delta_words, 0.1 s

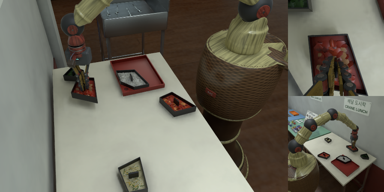R -257 653 799, -1 100 0, 100 1 -6, 5. Base. Camera 745, 0 67 74, 100 0 0

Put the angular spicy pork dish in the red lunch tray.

R right 14 up 29 away 22 ccw 2 close 5 B500500500
